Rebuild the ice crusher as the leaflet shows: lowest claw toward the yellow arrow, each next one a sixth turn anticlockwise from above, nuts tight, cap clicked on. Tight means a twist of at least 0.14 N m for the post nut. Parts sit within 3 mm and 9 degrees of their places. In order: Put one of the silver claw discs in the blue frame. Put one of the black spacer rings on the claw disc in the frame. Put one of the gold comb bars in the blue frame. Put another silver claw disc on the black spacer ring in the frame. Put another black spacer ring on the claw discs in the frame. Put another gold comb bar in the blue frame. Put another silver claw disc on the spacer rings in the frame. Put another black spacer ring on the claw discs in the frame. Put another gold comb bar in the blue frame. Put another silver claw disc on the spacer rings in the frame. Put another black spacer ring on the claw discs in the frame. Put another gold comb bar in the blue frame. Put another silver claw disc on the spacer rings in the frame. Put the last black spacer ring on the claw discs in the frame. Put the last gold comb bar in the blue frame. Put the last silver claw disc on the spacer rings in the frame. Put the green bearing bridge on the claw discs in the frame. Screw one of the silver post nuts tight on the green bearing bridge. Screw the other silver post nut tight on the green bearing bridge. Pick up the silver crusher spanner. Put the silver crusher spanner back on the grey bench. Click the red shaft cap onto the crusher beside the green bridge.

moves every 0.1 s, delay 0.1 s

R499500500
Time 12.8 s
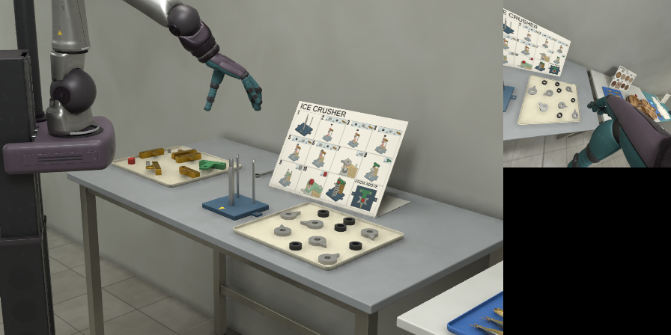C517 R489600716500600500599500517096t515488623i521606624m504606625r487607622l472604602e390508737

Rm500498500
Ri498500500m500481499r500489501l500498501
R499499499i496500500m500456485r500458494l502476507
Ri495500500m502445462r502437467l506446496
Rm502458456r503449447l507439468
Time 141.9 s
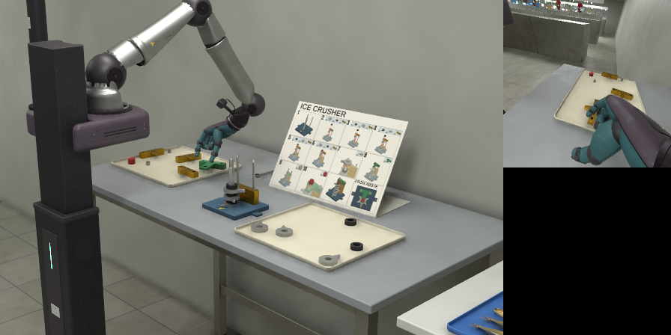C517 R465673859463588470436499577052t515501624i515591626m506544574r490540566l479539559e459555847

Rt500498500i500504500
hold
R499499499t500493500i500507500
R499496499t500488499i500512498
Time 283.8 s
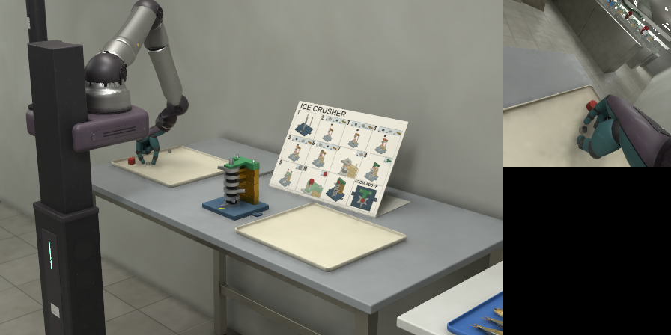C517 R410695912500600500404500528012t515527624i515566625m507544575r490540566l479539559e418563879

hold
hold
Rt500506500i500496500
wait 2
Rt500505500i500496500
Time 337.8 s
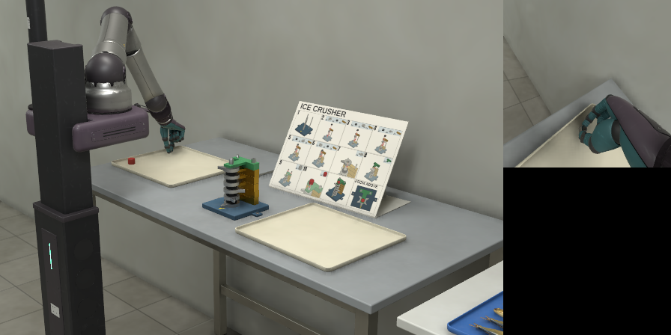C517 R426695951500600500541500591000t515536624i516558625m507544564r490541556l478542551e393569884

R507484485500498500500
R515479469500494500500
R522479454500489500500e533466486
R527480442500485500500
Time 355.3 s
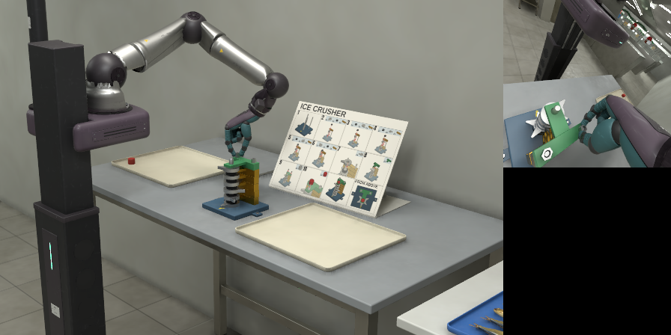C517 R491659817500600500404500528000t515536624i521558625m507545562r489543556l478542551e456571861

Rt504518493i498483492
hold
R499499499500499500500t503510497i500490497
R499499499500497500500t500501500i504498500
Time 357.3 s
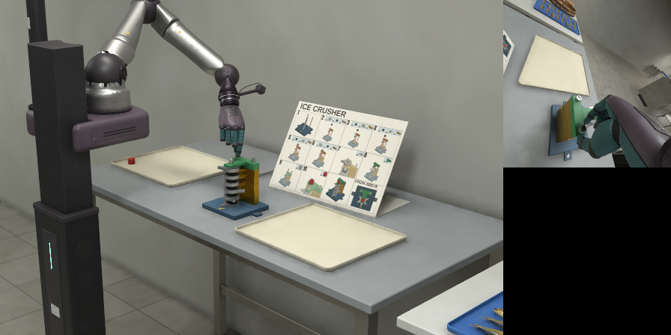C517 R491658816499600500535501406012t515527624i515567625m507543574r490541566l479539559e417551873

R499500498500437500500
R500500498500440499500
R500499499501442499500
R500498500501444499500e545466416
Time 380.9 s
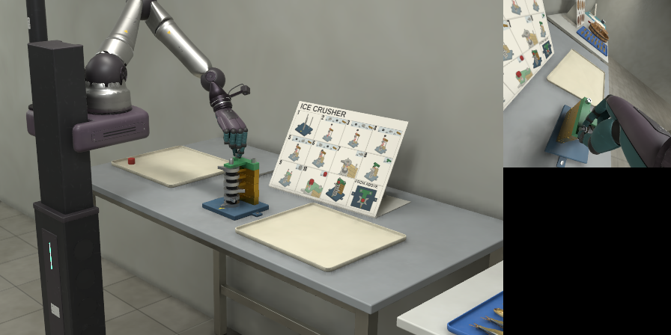C517 R491660816500600501538501408001t516536624i516558625m506545563r490543556l478542551e413562880

R499500501499562501500
R499500500499561501500
R499500500499546501500
Rt505512496i502486495
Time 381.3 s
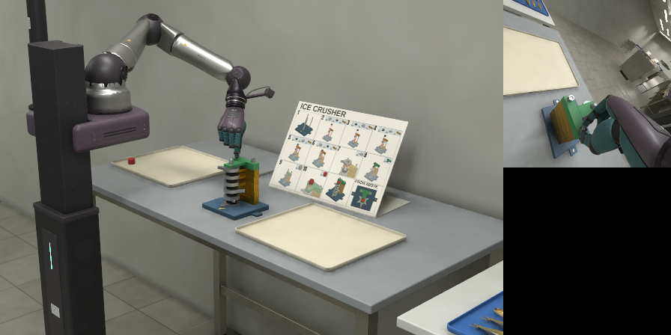C517 R491660816500600500469500405001t513535624i516558625m506545563r490543556l478542551e423577882

R499500500500509501500
hold
Rt504514495i503486495
R503500499500499500500t503512496i502488496
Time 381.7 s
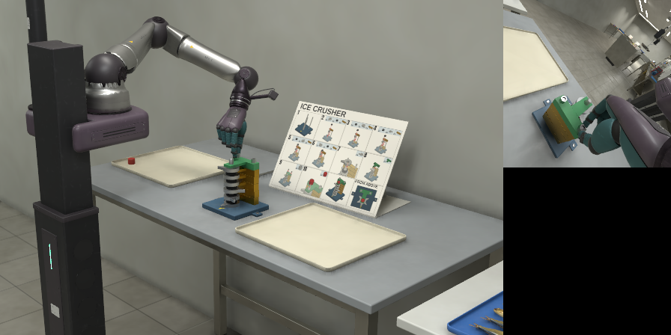C517 R490660817499600500461500408000t516536624i516557625m506545563r490543556l478542551e425577882

R503499499t501505499i501495499
Rt500499500i499501500
Rt500497500i499502500
R503500498t500495500i499504499
R502500498t500493500i499506499m500499504r500498504l500499503
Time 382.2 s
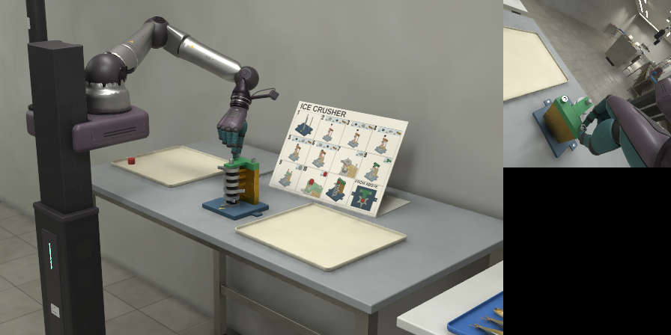C517 R491660817500600500461500408005t516533624i515561626m506545563r490543556l478542551e425577882

Ri500506499
Rm500499508r500498507l501498506
Ri500501501m500500505r500500504l500499503
Rm500500503r500500504l500500503
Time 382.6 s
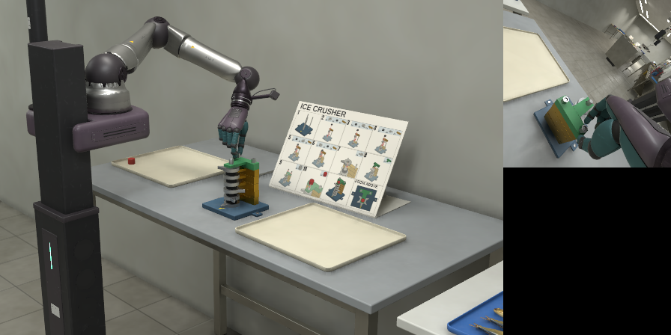C517 R491660817500600500462500408013t515527624i515567625m506544570r490541562l478540556e426577882

Rm500500502r500500502l500500502
Rm500500502r500500502
Rm500500502r500500502
R500500498m500500502l501500501
Rm500500502r500499501
Rr500499501
Rl500499501
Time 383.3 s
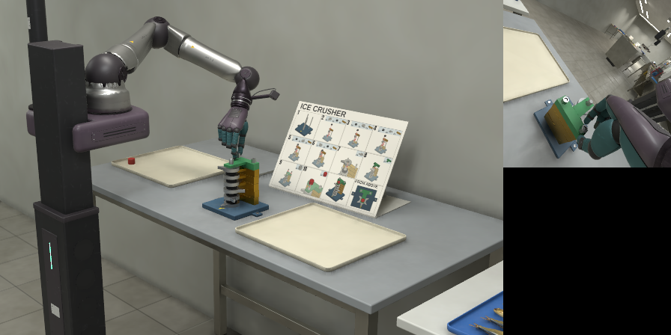C517 R491660816500600500462500408013t515527624i515566626m507543574r490540566l479539559e426577882

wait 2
R500498498500485500500
R500497498500469500500
R499496499501458500500e467482505
R498497499500457500500e469479502
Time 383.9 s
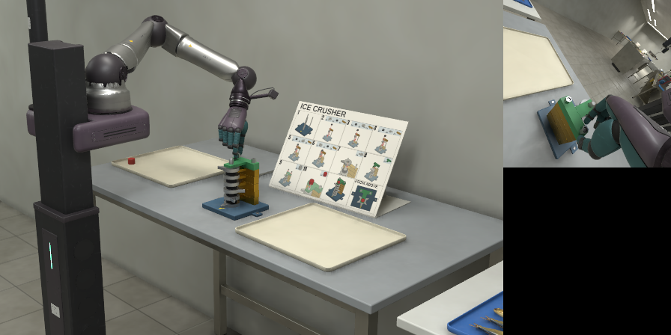C517 R491659816500600500483500401013t515527624i515566626m507543574r490540566l478539560e419574883

R499500499500467500500
R500503499499480500500
R500503499500491499500
R500501499500497499500
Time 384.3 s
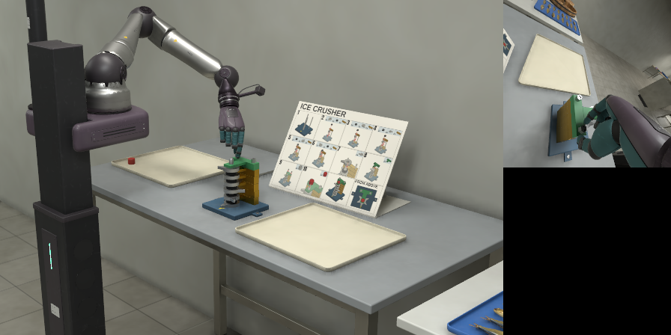C517 R491659816499600500520500402013t515527624i515566626m507543574r490540566l478539560e414569882

hold
hold
hold
Rt500509501i501494500
R500500498
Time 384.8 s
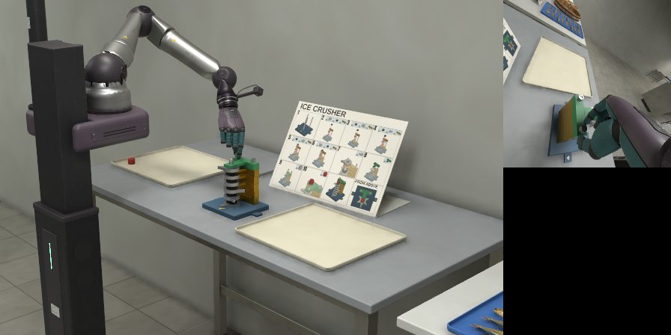C517 R491660816500600500521500402012t515527624i515566626m507543574r490540566l478539560e413569882

Rt500504500i501493499
Rt500501499i500497499
Rt501508497i501490497m500500499r500500499l501500499
Rt502519493i503481493m500500497r500500497l501500497
Rt503529488i505472487
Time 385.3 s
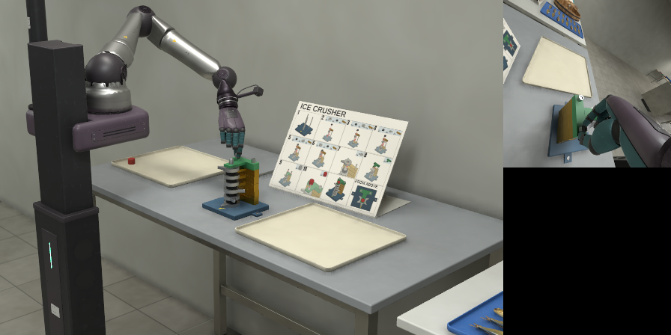C517 R491660816500600500521500402001t515535624i516559625m507544573r490540566l479539559e414569882

Rt504531485i506470484m500500497r500500497l501500497
Rm500500497r500500497l501500497
Rt503529486i506471485m500500497r500500497
Rt503528487i506472486m500500497r500500497l500500498
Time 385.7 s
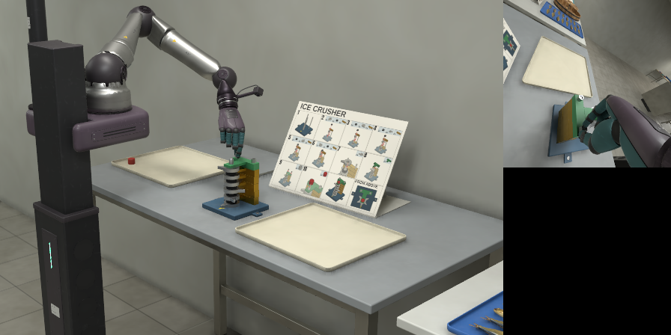C517 R491660816500600500521500402000t516537624i516558625m507544568r490540561l480539555e414569882

Rt502526488i505474487m500500497r500500497l500500498
Rt502524490i505475489m500500497l500501498
Rt502522491i504477490m500500497r500501498
R500500499500511500500t502521492i504478491m500500497l500501499
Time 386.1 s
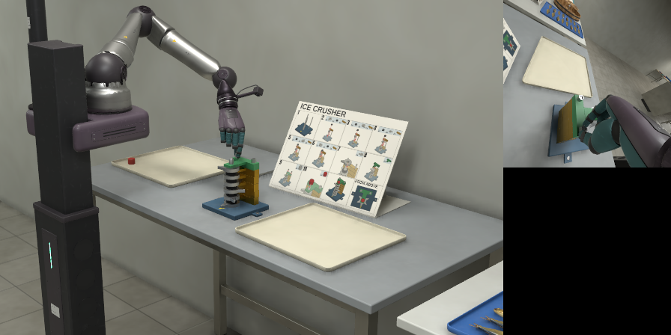C517 R491660816500600500521500402000t516536624i516558625m507544565r490540558l479540553e413569882

R500500499500530500500t502520492i504479491m500501498r500501498l500501499
R501500499500548500500t501518493i502481492r499501499
R500500499501557500500t502517494i502482493m500501499r499501499l500501499
R499500499501548501500t505516494r499501499
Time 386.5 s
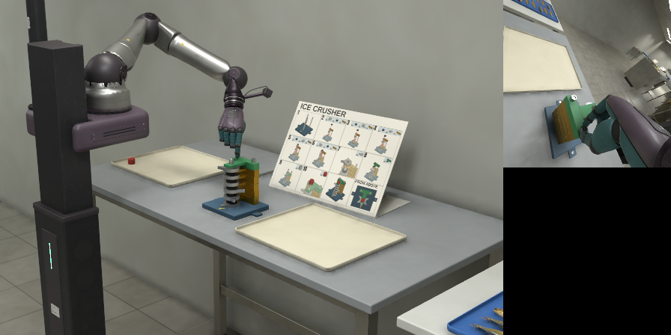C517 R491660816501600500474500403000t511537623i516558625m507545563r490541557l479541551e422576882

R498500499501529501500t508516494i503483493r500502499l500501499
Rt510516495i503484494
Rt511516495i503485494
Rt511518494i502484494
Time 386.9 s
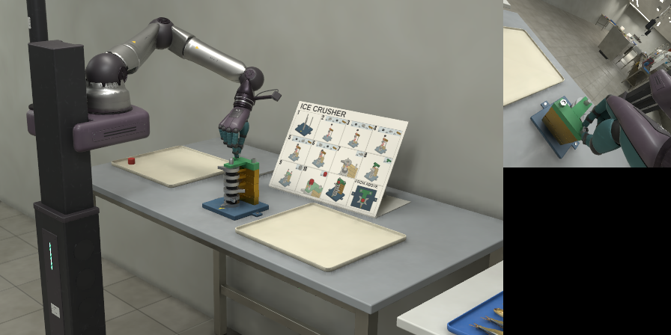C517 R491660816500600500450500413000t510536623i517557625m507545562r490543556l478542551e429578880

hold
hold
Rt511518494e502491497
R498500500500500500500e504483494
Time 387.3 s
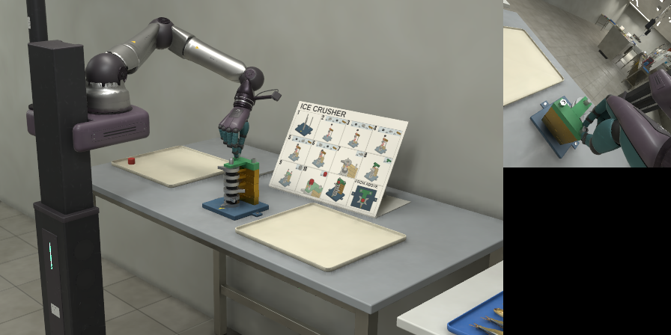C517 R491660816500600500450500413001t511536624i516557625m507545562r490543556l478542551e429577880

Rt508511497i502490497e505479492
R499499500t501503499i500498499
Rt499499500i500502500
R499498500t499497500i499503500
